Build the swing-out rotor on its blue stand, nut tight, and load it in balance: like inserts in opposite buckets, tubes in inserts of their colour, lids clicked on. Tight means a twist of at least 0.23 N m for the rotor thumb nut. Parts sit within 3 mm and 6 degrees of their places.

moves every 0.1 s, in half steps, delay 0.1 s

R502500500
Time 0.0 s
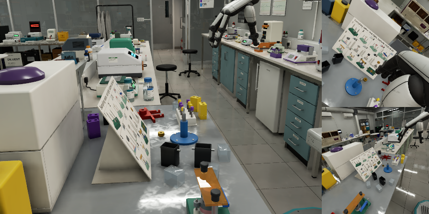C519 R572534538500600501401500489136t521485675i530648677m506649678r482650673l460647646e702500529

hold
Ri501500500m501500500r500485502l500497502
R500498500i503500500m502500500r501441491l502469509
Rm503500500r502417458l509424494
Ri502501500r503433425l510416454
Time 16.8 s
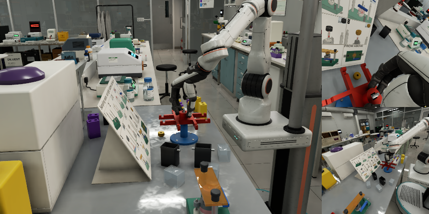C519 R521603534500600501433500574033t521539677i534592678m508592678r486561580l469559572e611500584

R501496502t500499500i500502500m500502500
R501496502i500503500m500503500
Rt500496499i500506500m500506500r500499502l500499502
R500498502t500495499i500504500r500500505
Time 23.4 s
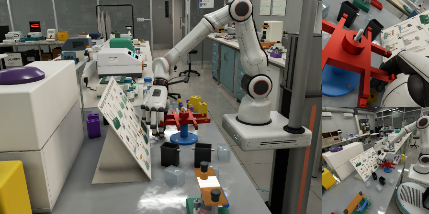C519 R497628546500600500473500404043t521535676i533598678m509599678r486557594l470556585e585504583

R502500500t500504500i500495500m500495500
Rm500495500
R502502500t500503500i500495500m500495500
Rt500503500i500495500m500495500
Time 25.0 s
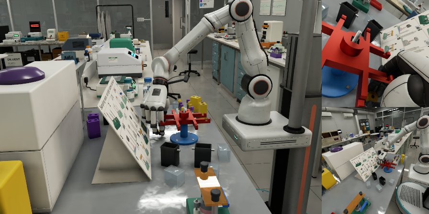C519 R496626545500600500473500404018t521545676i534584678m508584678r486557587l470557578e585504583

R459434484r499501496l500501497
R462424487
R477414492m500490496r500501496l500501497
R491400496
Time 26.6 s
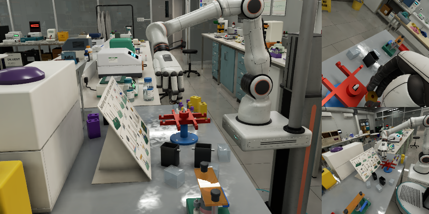C519 R512590537499600500532500405018t521545676i534584678m509584678r486561579l469560572e596501582

R545498492500468498500
R536500494501474496500
R528500496501482496500
R515502497
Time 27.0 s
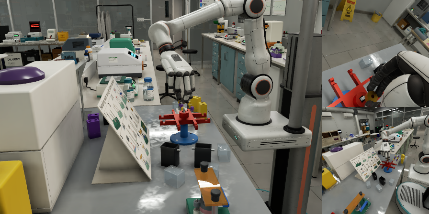C519 R520589535499600500552501414018t521545676i534584678m509584678r486561579l469560572e598501581

R506502499499496498500
hold
hold
hold
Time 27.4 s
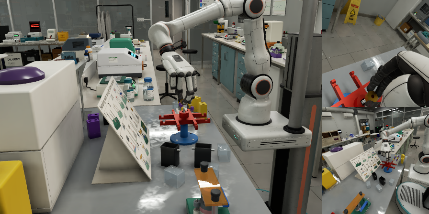C519 R521590535500600500554500416018t521545676i534584678m509584678r486561579l469560572e597501581

hold
R501508502
R502516500502500500500
R502516500
R502512500
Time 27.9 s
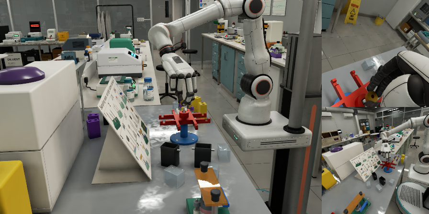C519 R521592535500600500554500416018t521545676i534584678m509584678r486561579l469560572e596501581

R501512502
R501510502t504524492i497486495
R501506502
hold
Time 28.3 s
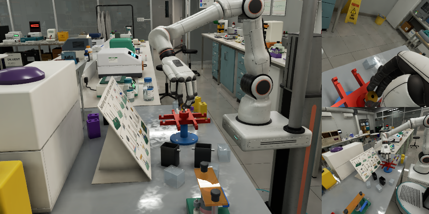C519 R522594535500600501554500416018t522545676i534584678m509584678r486561579l469560572e596501581

hold
hold
hold
R500506502
R500512502
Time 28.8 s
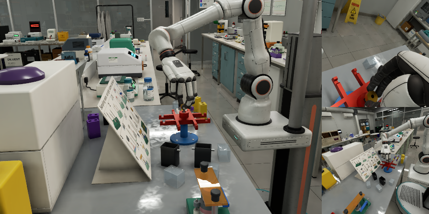C519 R521595535500600501554500416018t522545676i534584678m509584678r486561579l469560572e596501581

R501510502
hold
hold
hold
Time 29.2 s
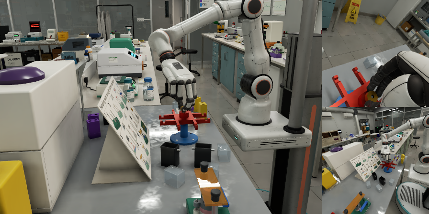C519 R521597535500600500554500416018t522545676i534584678m509584678r486561579l469560572e595501580

R501498504500516500500
R501498504500532500500
R501498504500536502500
R501498504501536502500
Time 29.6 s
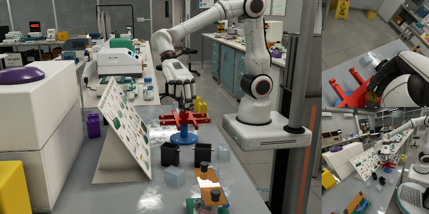C519 R521597535501600500541500409018t522545676i534584678m509584678r486561579l469560572e598501581

R501498504501536502500
R501498504500536502500
R501498504500538502500
R501498502500536502500
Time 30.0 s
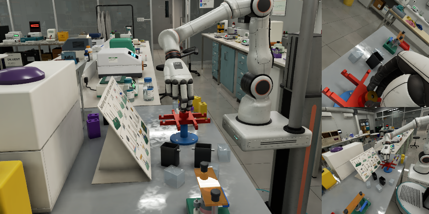C519 R521597535501600500515500401018t522545676i534584678m509584678r486561579l469560572e606500583

R501498502500522502500
hold
hold
R501496502502500500500t502518495i497489497m500492497
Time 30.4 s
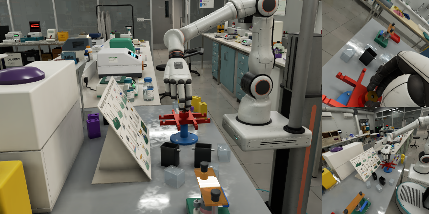C519 R521597535500600500502500400018t522545676i534584678m509584678r486561579l469560572e612500584

Rt501506499i499496499m500497499
Rt500499500i500501500m500501500
R501500504t500499500
Rt500499499i500502499m500501499
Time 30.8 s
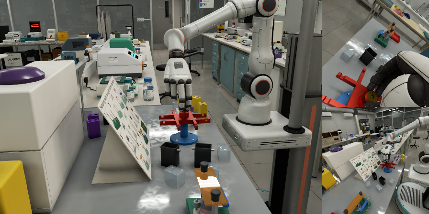C519 R521597535500600500502500400022t522543676i534586679m509586678r486561579l469560572e612500584

R501502502t500498500m500502500
Rt500495500i500507500m500507500r500499502l500499502
Rt500494500i499510500m500510500l500500504
Rt500497500i499508500m500509499r500497508l501498504
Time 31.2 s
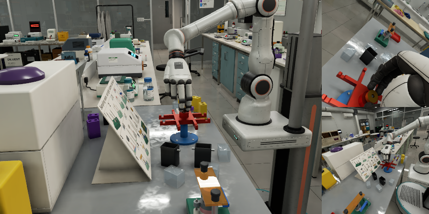C519 R521597535500600501502501400030t522540676i534591678m509591678r486560581l468559573e612500584

Ri499502500m500503500r500498505l501497508
R505498497i500499500r500496506
R521498482r500498505l500501504
R535498465m500499500l501500502
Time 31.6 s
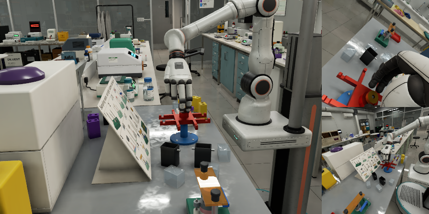C519 R522597534500600501502501400037t522538676i534596678m509596678r486556588l469556582e612500584

R529498456r500500503l501500502
R509498453r500501502l501498502
R483500459t498505500r500501502
R461500472r500501502
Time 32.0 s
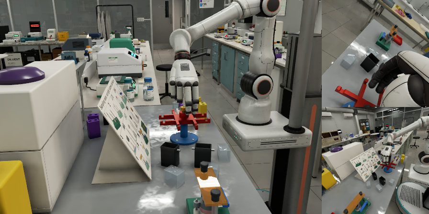C519 R527597525500600501501501400039t524535677i534595678m509595678r486556592l470556584e615500585

R451500497t494504500
R452500519498498501500t492499500
R470500540t493495500
R492502551t496492501
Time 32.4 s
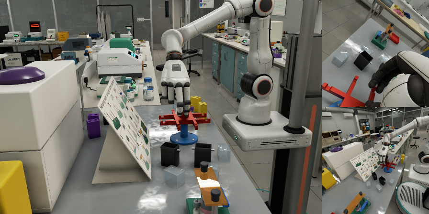C519 R518597524500600501502501400029t520545676i534595678m509595678r486557594l470555584e607500583

R517502547t499491501
R537502534t502491501
R547500509t505494501
R546498487t507498501
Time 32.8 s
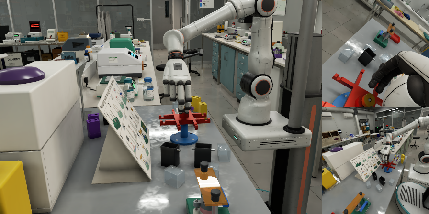C519 R521597532500600500502500400041t515534676i534595678m509595678r486557594l470555584e610500584

R531498466t507503500
R508500457t504506500
R483500461t502507499
R463500473t499508499
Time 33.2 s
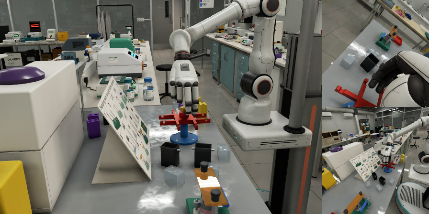C519 R526597525500600501502501400042t526532677i534595678m509595678r486557594l470555584e615500585

R451500497t495507499
R452500519t491502500
R470502540t491497501
R492502551t493493501
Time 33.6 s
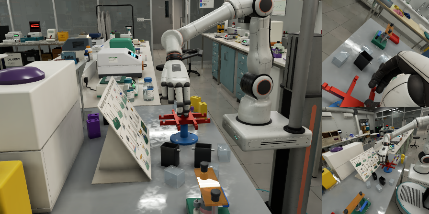C519 R518597524500600501502501400028t523546675i534595678m509595678r486557594l470555584e606500583

R517502549t497490502
R537502536t501489502
R549500510t505492502
R548500487t507497501
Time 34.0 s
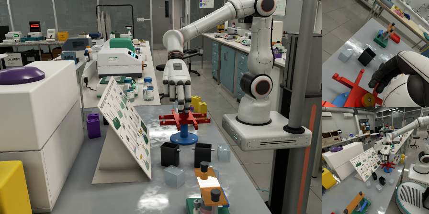C519 R521598532500600500502500400040t514535677i534595678m509595678r486557594l470555584e610500584

R531500466t508501500
R509500455t506506499
R483498459t502508498
R463498473t499508499
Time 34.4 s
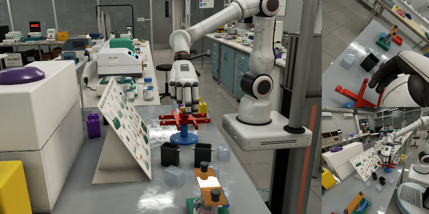C519 R526598525500600501502501400043t526532678i534595678m509595678r486557594l470555584e614500585

R453500497t495507499
R454500520t491502500
R469502542t491497500
R492502551t493492501
